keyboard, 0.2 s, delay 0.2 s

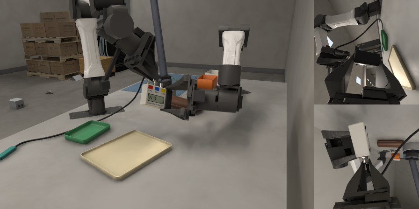R -13 151 673, 73 61 31, -57 30 76, 13. L 20 215 671, -98 -3 20, -12 88 -46, 60. Camera 319, -1 32 95, 100 2 0

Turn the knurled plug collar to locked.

R> w1 k1 e5 l2 x5 L> x10
